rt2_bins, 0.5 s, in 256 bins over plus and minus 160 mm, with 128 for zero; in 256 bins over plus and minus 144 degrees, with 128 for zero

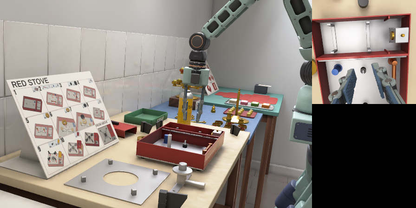R 458 100 953, 0 2 -100, -97 -22 -1, 36. Base. Camera 110 1331 1236, 37 -91 -19, -92 -39 8

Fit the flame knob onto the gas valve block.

0 127 29 106 128 128 118 189 128 128 128
